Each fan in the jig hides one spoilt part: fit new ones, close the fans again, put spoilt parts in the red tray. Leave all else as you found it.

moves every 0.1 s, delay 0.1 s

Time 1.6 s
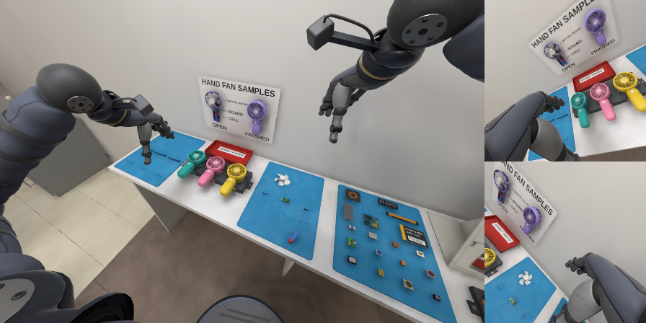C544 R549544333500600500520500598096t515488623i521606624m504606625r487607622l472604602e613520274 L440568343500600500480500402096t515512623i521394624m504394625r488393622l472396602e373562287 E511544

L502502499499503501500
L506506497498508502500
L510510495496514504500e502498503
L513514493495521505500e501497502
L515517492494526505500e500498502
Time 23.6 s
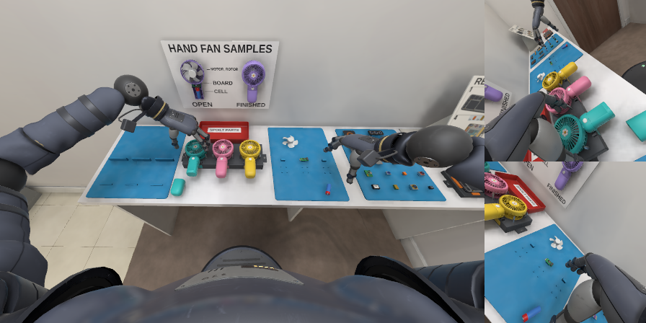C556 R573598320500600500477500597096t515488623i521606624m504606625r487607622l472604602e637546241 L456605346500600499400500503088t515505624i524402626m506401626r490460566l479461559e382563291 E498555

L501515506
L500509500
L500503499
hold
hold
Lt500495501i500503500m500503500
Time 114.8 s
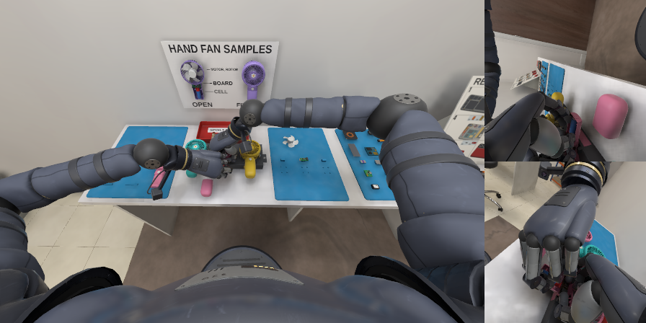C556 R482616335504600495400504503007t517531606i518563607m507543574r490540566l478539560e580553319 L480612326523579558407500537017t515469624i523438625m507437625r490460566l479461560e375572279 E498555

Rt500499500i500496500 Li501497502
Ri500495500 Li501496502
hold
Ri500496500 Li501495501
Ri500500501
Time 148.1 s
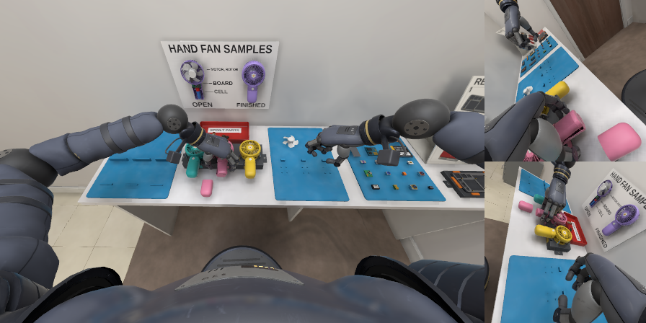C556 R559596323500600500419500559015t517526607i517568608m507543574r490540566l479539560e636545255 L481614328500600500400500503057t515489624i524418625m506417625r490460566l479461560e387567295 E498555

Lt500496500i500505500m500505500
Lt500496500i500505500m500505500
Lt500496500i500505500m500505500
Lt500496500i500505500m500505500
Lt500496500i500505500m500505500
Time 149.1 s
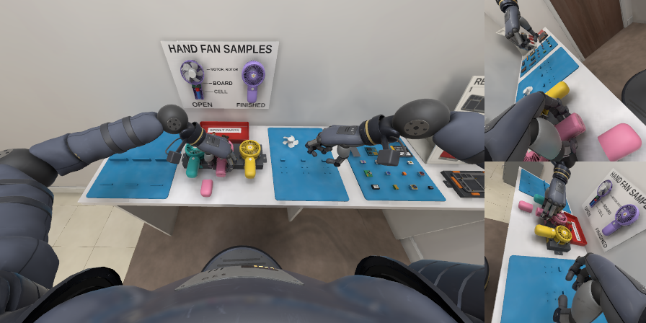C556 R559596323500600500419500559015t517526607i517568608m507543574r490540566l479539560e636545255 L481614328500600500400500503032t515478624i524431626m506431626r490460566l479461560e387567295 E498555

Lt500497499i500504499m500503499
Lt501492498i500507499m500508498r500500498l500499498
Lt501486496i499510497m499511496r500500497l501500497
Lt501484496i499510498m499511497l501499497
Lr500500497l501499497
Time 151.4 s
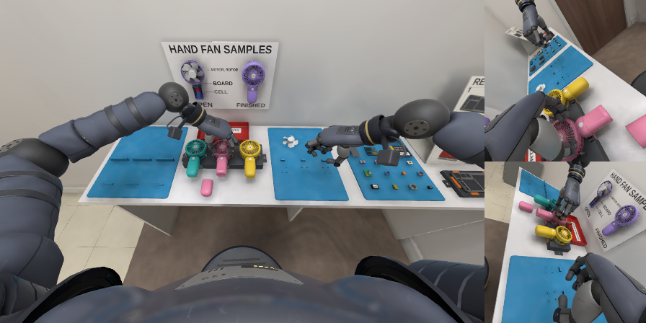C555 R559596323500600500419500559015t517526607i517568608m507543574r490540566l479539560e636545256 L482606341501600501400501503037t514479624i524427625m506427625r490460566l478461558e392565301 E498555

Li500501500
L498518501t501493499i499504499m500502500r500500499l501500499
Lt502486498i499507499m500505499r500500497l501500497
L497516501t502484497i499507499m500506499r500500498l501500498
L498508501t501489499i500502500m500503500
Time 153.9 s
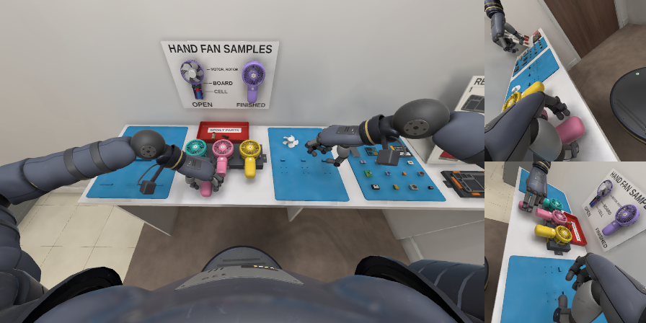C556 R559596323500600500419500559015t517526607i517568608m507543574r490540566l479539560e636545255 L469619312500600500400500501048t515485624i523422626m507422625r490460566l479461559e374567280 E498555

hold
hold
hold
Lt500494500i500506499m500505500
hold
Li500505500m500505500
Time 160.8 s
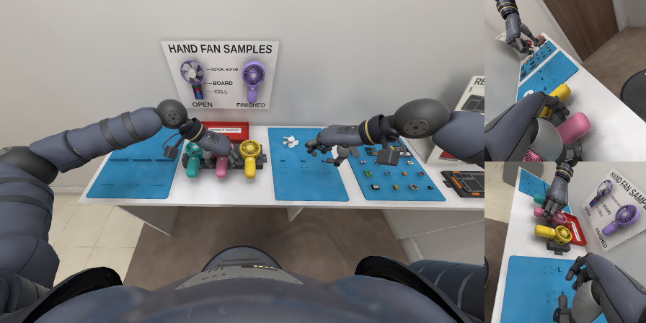C556 R559596323500600500419500559015t517526607i517568608m507543574r490540566l479539560e636545255 L482610329501600500400501507049t519486624i523421625m508422625r490459559l478461553e388565297 E498555

L544486493500497501500l501501505
L549496489500497501500t499500500r500501505e533496524
L541509489e529501518
L528520493501498500500t499500500
L513524496
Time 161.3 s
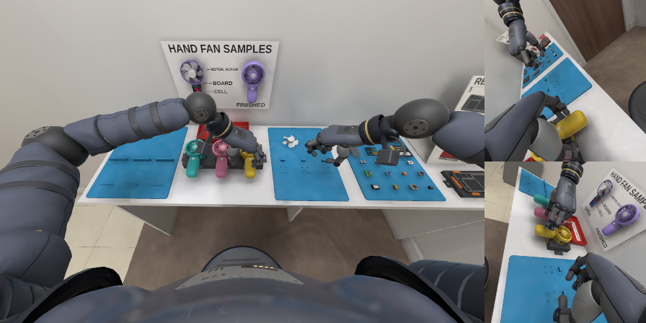C556 R558596323500600500419500559015t517526607i517568608m507543574r490540566l479539560e636545255 L502605326499600500400499504049t516485624i524422625m507422625r490460566l479461559e403563308 E498555

R500500499 L504521498
L500512500
L500504500
hold
hold
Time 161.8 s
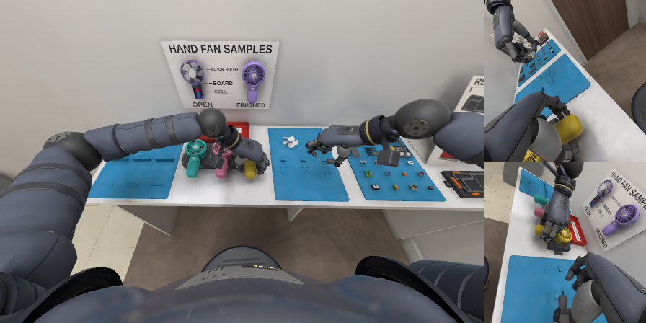C556 R559596322500600500419500559015t517526607i517568608m507543574r490540566l479539560e636545255 L506614325500600500400500502049t515485624i524422625m507422625r490460566l479461559e406568308 E498555

Lt500496500i500504500m499503500
Lt500495500i500505500m499504500
hold
Lt500496500i500504500m500504501
Lt500497500i500504500m500504501
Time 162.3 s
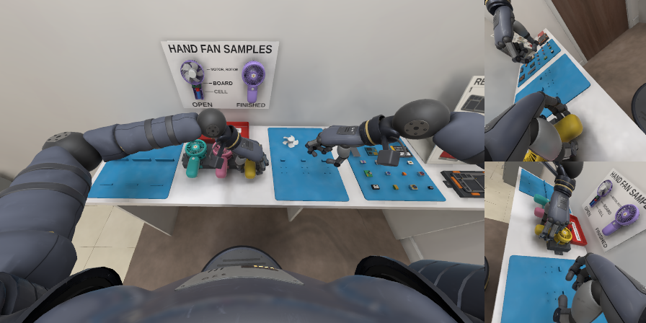C556 R559596322500600500419500559015t517526607i517568608m507543574r490540566l479539560e636545255 L506614325500600500400500502039t515480624i524427625m506426625r490460566l479461559e406568308 E498555

Lt500497500i500504500m500504500
Lt500497500i500499500m500505500
Lt500501500i500500501m500501500
Lt501486497i499508499m500507498r500499499l500500499
Lt503470491i498516496m500515494r500500497l500500497
Lt504460484i498521493m499520491l501500497
Lr500500497
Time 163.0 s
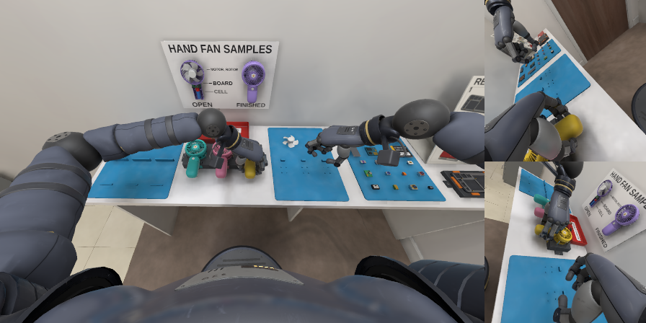C556 R559596322500600500419500559015t517526607i517568608m507543574r490540566l479539560e636545254 L506614325500600500400500502032t515476624i523430626m506430625r491460564l479461558e406568308 E498555

Lt504460483i498521493m499521491r500500497l501499497
hold
Lm500521492r500500497
L500500499r499500497l500500498
L500500494
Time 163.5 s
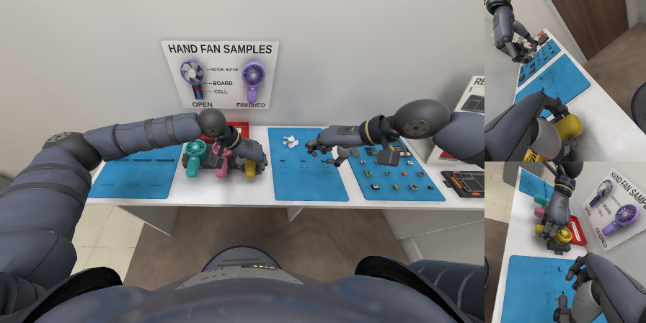C556 R559596322500600500419500559015t517526607i517568608m507543574r490540566l479539560e636545254 L506614325500600500400500502031t515476624i524430625m506430625r490460560l479460554e406568308 E498555

L499500489r500499497l500499498
L499500481
L498499478
L494501474r499499499l500499499
L486503472
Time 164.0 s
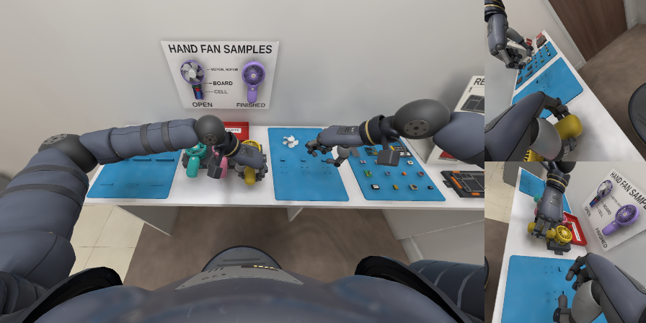C556 R559596323500600500419500559015t517526607i517568608m507543574r490540566l479539560e636545255 L505614316500600501400500502031t514475624i524430625m506429626r490459557l479459552e403568306 E498555

L474509481t506462483i497522493m499523490r499499499
R498499500 L466513494
R498499500 L475516500
L490516501t507461483r500499499
L499510500
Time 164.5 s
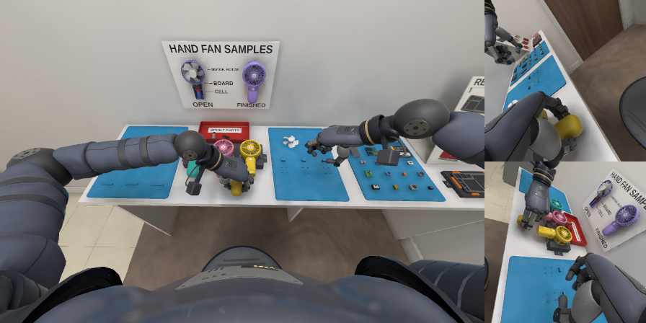C556 R559596323500600500419501559015t517526607i517568608m507543574r490540566l479539560e636545255 L494620311500600500400500502031t514476624i523430625m507429625r490458556l478458551e393570299 E498555

L501503500
hold
hold
R500500500 Lt503469489i499516495m499516494
Lt500489498i500506499m500506499
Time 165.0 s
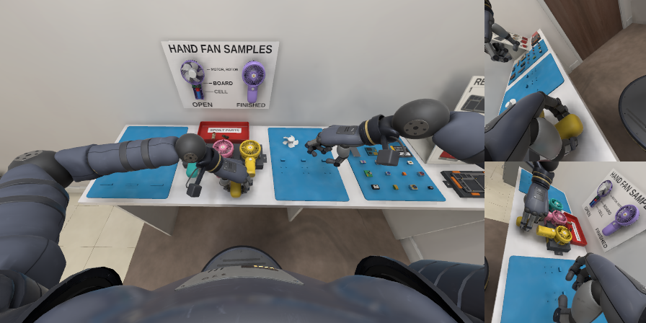C556 R559596323500600500419500559015t517526607i517568608m507543574r490540566l479539560e636545255 L494621311500600500400500502031t517476624i524430625m507430625r490458556l478458551e392571298 E498555

Lt500501500i500499500m500499500
Lt500502500i499498500m500498500
L500498500t500502500i499497500m500497500
L500494500t500503500i500496500m500496500e500494502
L500488500t499512500i500489500m500489500r500500503l500501504e499490503
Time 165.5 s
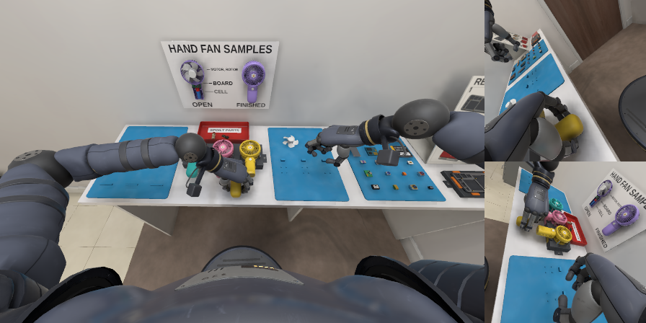C556 R559596323500600500419500559015t517526607i517568608m507543574r490540566l479539560e636545255 L494621311500600500400500502037t517479624i523427626m507427625r490458556l478458551e392571298 E498555

L500482500t499518500i500482500m500482500r500501503l500501503
L500472502t499523500i500477500m500477500r500502507l501502506
L502466506t499516500i500485500m499484500r500501504l500501503
L507471519r500500504l500500503
L512481533r500500502l500500502
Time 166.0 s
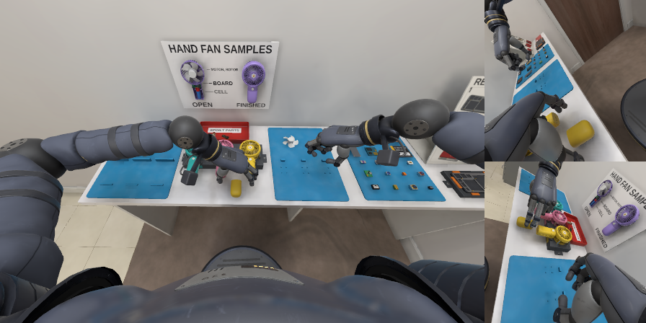C556 R559596323500600500419500559015t517526607i517568608m507543574r490540566l479539560e636545255 L495608314500600501400500502087t515504625i523402626m506402626r490459562l478460557e392565301 E498555

L515490542r500500502
L516494545r500500502
L516496544r500500502l501500501
L515497543e527496515
L513504538r500501501e524499512
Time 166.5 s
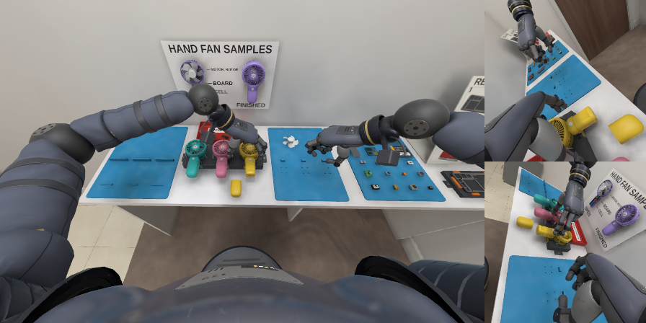C556 R559596323500600500419501559015t517526607i517568608m507543574r490540566l479539560e636545255 L503603336500600500400500502088t515505625i523402626m506402626r490459565l479461559e404562309 E498555

L511512530e522504509
L506516517
L502515506
L499509501
L499503499
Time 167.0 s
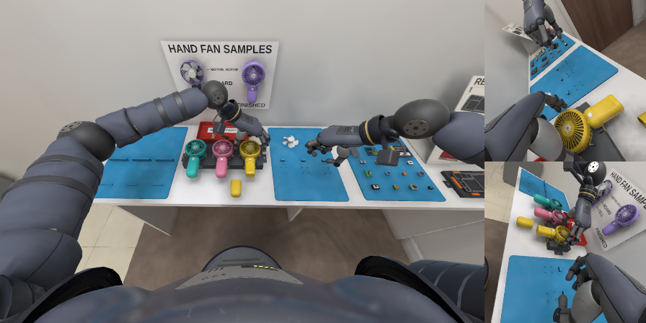C556 R559596323500600500419500559015t517526607i517568608m507543574r490540566l479539560e636545255 L507609347500600500400500502088t515505625i523402626m506402626r490460566l479460559e414564312 E498555

hold
hold
L500500500t500496500i500502500m500503500
Li500503500m500504500
Lt500496500m500504500
Lt500496500i500503500m500504500
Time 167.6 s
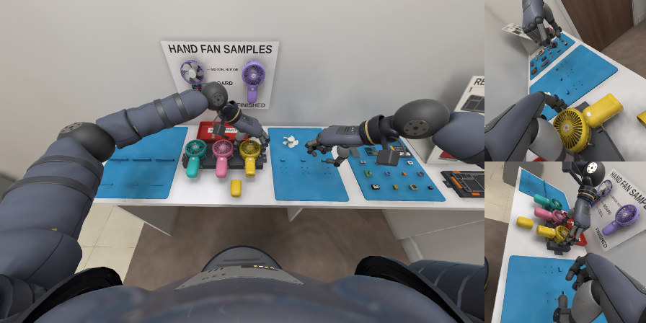C556 R559596323500600500419500559015t517526607i517568608m507543574r490540566l479539560e636545255 L507609347500600500400500502083t515502625i523404626m506404626r490460566l479460559e413565312 E498555

Lt500496500i500503500m500504500
Lt500496500m500504500
Lt500496500i500503500m500505500
Lt500501500m501500500
Li500503500
Lt500493500i500501500m500503499
Lt501477500i500508501m500511499r500500498l500500498
Lt502464496i499515500m499517497r500500497
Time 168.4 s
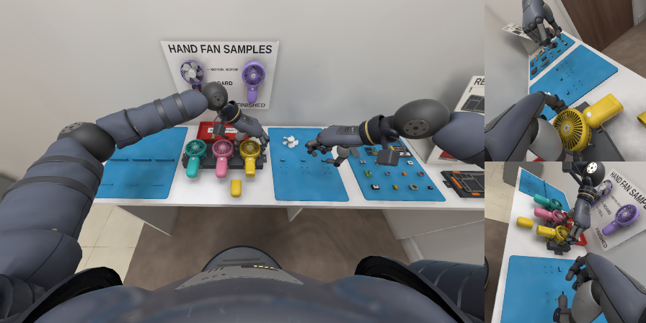C556 R559596323500600500419500559015t517526607i517568608m507543574r490540566l479539560e636545255 L507609346500600500400500502074t515497625i523409626m506409625r490460566l479460559e413565312 E498555

Lt502463495i499518500m500519497l501500497
Lt502463494i499518499r500500497
Li499518499m500520497r500500497l501499498
Lt501464494l500500498
Lr500500497l500500498
hold
L500497500m500519497r500499497l500499498
L500496500
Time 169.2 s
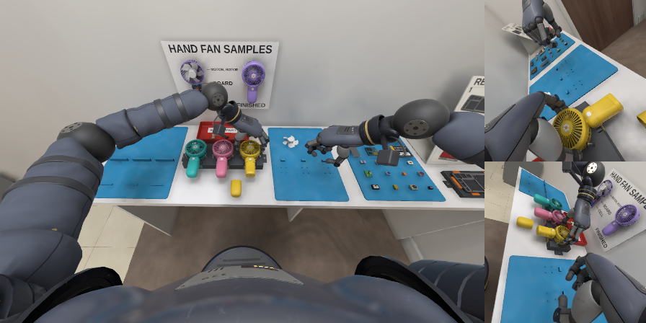C556 R559596323500600500419500559015t517526607i517568608m507543574r490540566l479539560e636545255 L507609347500600500400500502070t516495625i524410626m506410625r490460559l479460554e413565312 E498555

L500494500
L500492500r500499498l500499498
L500490500
L499492499
L498486500r499498499
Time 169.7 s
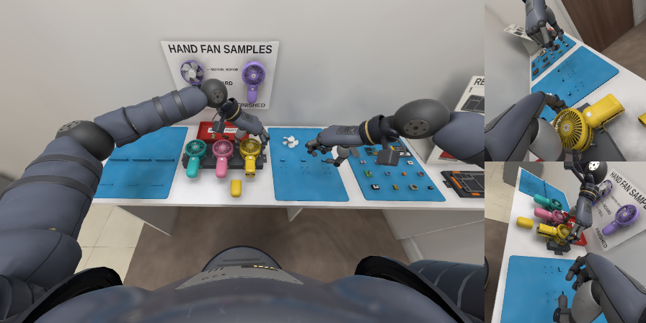C556 R559596323500600500419500559015t517526607i517568608m507543574r490540566l479539560e636545255 L507607347500600501400500502070t515495625i524410626m507410625r490459556l478458551e413564313 E498555

L493480500
L476483497
L458491495e466495485
L448498495e460498479
L446500496e461500476
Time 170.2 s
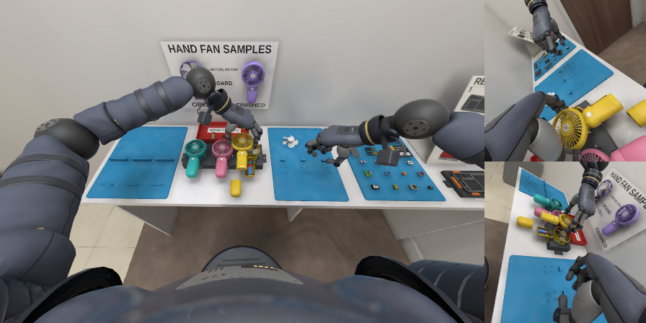C556 R559596323500600500419500559015t517526607i517568608m507543574r490540566l479539560e636545255 L494599346500600501400500502070t515495624i524410626m507410625r490457556l478458551e400560307 E498555

L447501495e464499475
L448501495
L448501495
L447500495
L447500496
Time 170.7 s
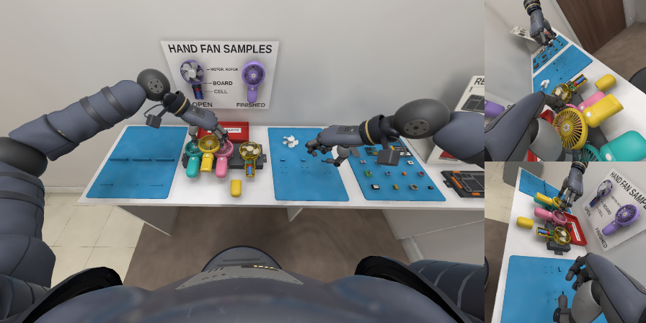C556 R559596323500600500419500559015t517526607i517568608m507543574r490540566l479539560e636545255 L468600343500600501400500502070t515495624i524410626m507410625r490457556l478458551e385560295 E498555

L448501496
L448501496e479493473
L448501495
L448503495
L451510496
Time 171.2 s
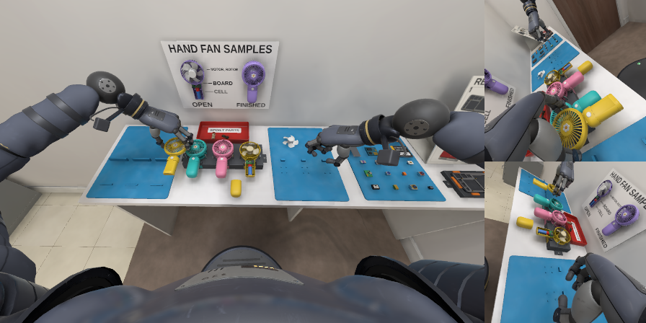C556 R559596323500600500419500559015t517526607i517568608m507543574r490540566l479539560e636545255 L440600341500600501400500502070t515495624i524410626m507410625r490457556l478458551e372558280 E498555

L464522497
L480534498
L492536499
L498530500
L500521500t503463495i498518500
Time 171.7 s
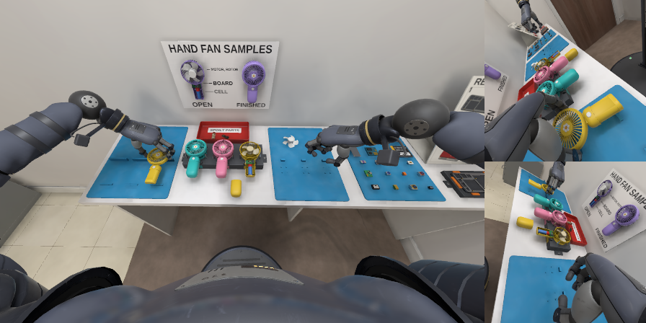C556 R559596323500600500419500559015t517526607i517568608m507543574r490540566l479539560e636545255 L424613340500600500400500502070t515495624i524410626m507410625r490457556l478458551e369561272 E498555

L500513500e501501502
L501506500
hold
hold
hold
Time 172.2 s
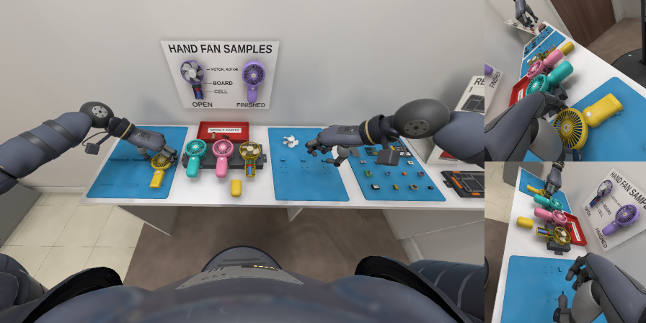C556 R559596323500600500419500559015t517526607i517568608m507543574r490540566l479539560e636545255 L424619340500600500400500502071t515495625i524410626m507410625r490457556l478458551e369562273 E498555

R491500504500498500500t500498500i500502500
R481501509499496500500
R468503515499494500500
R458503520499492500500e481489552
R453503522499491500500
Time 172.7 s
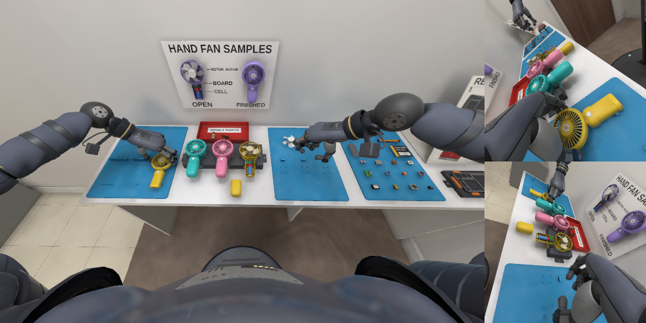C556 R549596327500600498415501553017t517524607i517570608m507543574r490540566l479539560e633544265 L424619340500600500400500502071t515495625i524410626m507410625r490457556l478458551e369562273 E498555

R452503523499491500500 L499500500
R451503523498491501500
R451503522498491501500
R451503522499491501500
R452505522500491501500e459500539 L500500500
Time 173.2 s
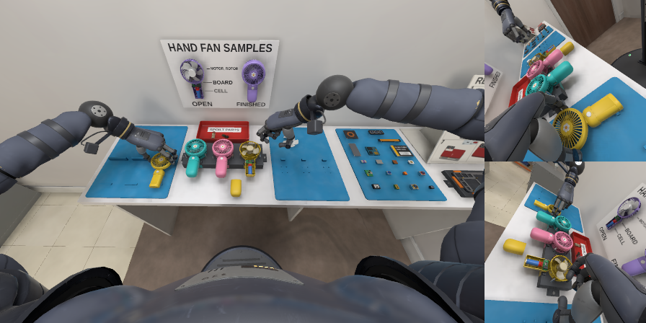C556 R523597340501600495407502538018t517524607i517570608m507543574r490540566l479539560e617540294 L424618340500600500400500502071t515495625i524410626m507410625r490457556l478458551e369562272 E498555

R460515519500492501500
R470523514500494500500
R484526507
R495521503
R501512500
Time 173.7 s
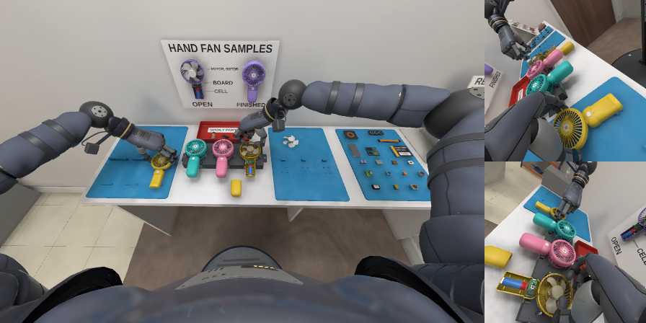C556 R506608347501600494404503528018t517524607i517570608m507543574r490540566l479539560e599545310 L424619340500600500400500502071t515495625i524410626m506410625r490457556l478458551e369562272 E498555

hold
hold
hold
R500504500
R500508499500500501500
R500510499
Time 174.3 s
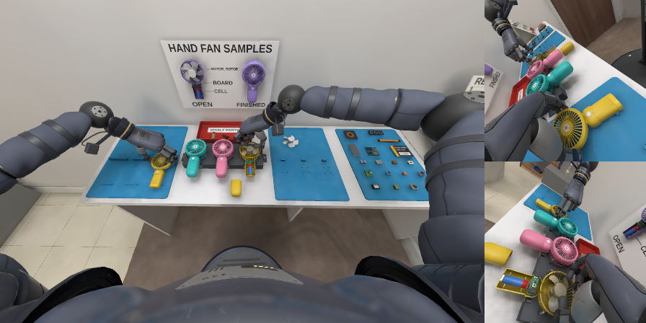C556 R507610347501600495404502528018t517524607i517570608m507543574r490540566l479539560e599546310 L424619340500600500400500502071t515495625i524410626m506410625r490457556l478458551e369562273 E498555

R501509500
R500505500
hold
R500500500
hold
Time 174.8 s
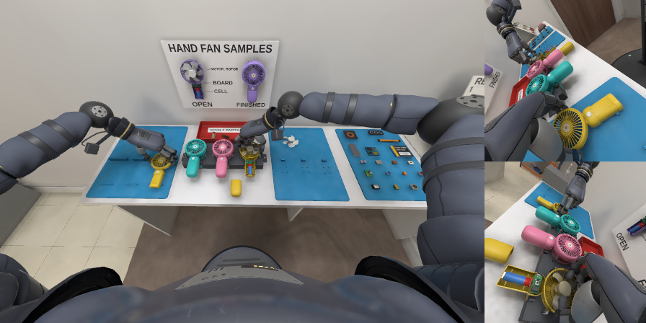C556 R507614347500600494404501528018t517524607i517570608m507543574r490540566l479539560e599548309 L424619340500600500400500502071t515495625i524410626m506410625r490457556l478458551e369562272 E498555

Rt500504500i500495500
Rt500505500
Ri500494500
Rt500498500i501494500
Ri501494500
Rt500504498i501494497
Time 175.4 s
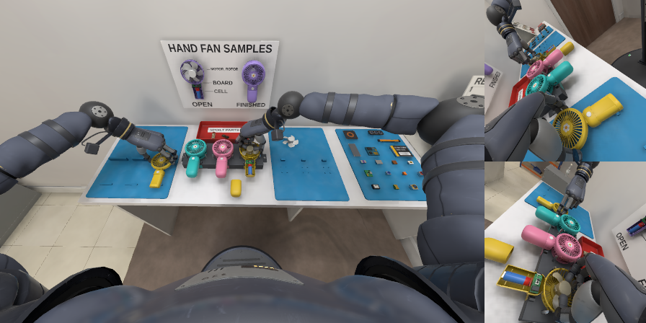C556 R507613347500600495404501528012t517526607i518564609m507543574r490540566l479539560e599548309 L424619340500600500400500502071t515495625i524410626m506410625r490457556l478458551e369562272 E498555

Rt502517493i503485490m500500497r500501498l500500498
Rt503527486i505477482r500500497l501500497
Rt504528484i506474480m500500497
R500499500t504530482i507472478m500500497r500500497l501501497
R500497499m500500497r500500497
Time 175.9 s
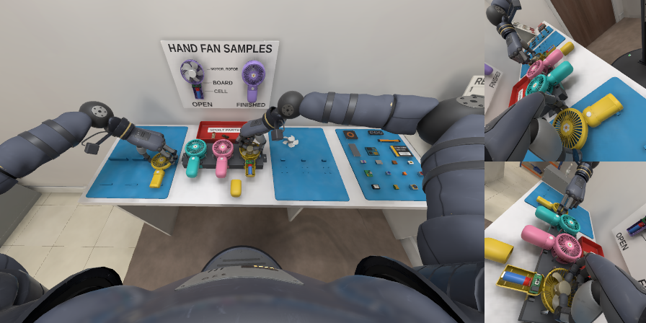C556 R507613347500600494404502528010t517528607i518563609m507543570r490540562l479539556e599548309 L424619340500600500400500502071t515495625i524410626m506410625r490457556l478458551e369562272 E498555

R499496500m500500497l500500498
R499496500m500500497r500500497l500500498
R499495500 Lt501464494i498518499m500519498
R499494500i507470476m500500497r500501497l500501498
R499493500
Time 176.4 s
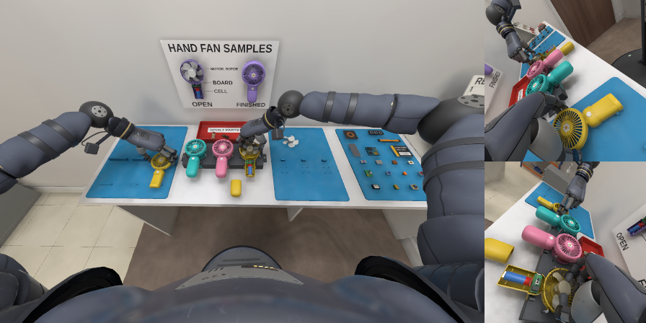C556 R507613347500600494404502528009t517529607i517564609m507543566r491540559l479540554e599548309 L424619340500600500400500502071t515495625i524410626m507410625r490457556l478458551e369562272 E498555

R499494500
R499497500m500501498r499501499l500501498 L499500500500499500500
R500499500 L499500500
hold
R501500499m500501499r500501499 L501500500
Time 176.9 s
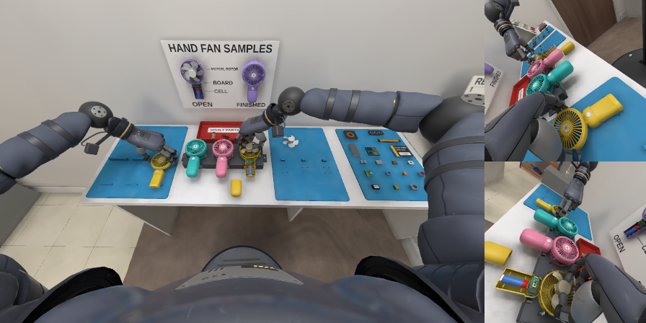C556 R507611347500600495404501528010t518530607i518564609m507544563r490542557l478542551e600547309 L424619340500600500400500501070t515495624i523410626m507410625r490457556l478458551e369562272 E498555

hold
hold
R500492500t502527482i506472478r500501499
R499484501t501523485i505475482e500490500
R494480511503499499500t501519489i504478486l500501500e493486504
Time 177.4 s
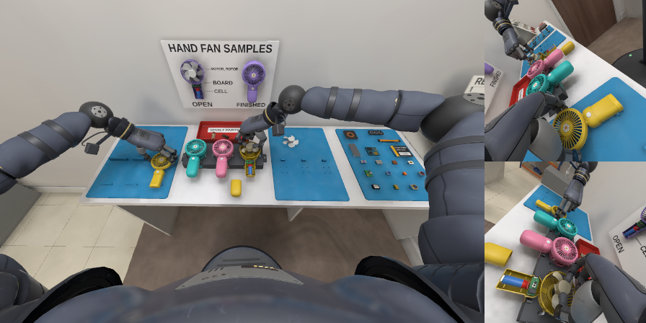C556 R507608347500600495404501528010t518530607i518564609m507545562r490543556l478542551e600547309 L424619340500600500400500501070t515495624i523410626m507410625r490457556l478458551e369562272 E498555

R487480523508498498500t500514492i503482489
R480488535511497496500t500512493i502484491
R475496543514496495500t500510494i501486492
R474503545515495495500t500509495i500487493
R475509542515495496500t500509495e464504514 Lt503463495
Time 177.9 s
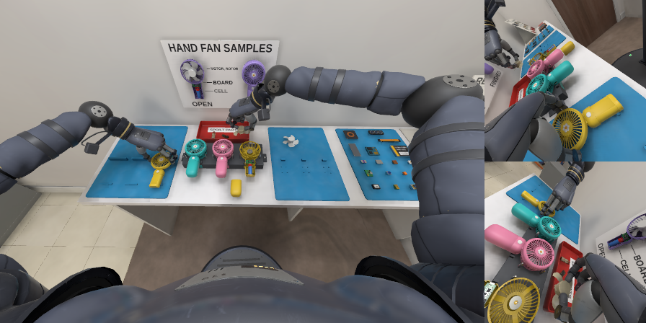C556 R498602364506599512403503523010t517529607i518564609m507545562r490543555l478542551e589542315 L424619340500600500400500501070t515495624i523410626m507410625r490457556l478458551e369562272 E498555

R482522530511497498500t500508496i502488494e472509510
R491533517507499499500l500499500
R497534507t500507496i501489494
R500524503
R500513500
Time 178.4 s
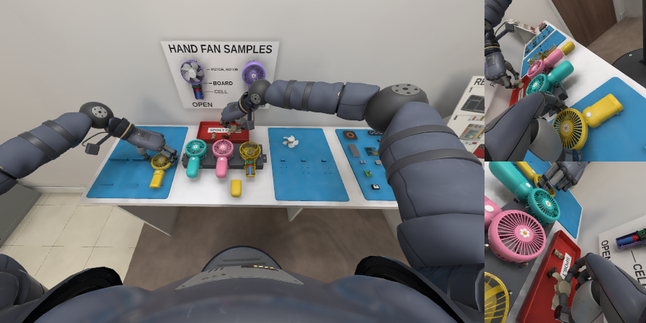C556 R491615376509596525402503520011t517529607i517564609m507545562r490543555l478542551e576548320 L424619340500600500400500501071t515496624i523410626m507410625r490457556l478458551e369562272 E498555

hold
hold
hold
R501505500
R501510500
R500512500
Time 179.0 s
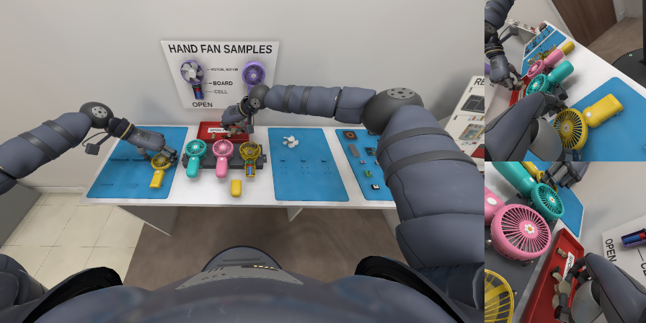C556 R491618376508596526402503520011t517529607i517563609m507545562r490543555l478542550e576551320 L424619340500600500400500501071t515496624i523410626m507410625r490457556l478458551e369562272 E498555

R500510500
R500507500
hold
hold
hold
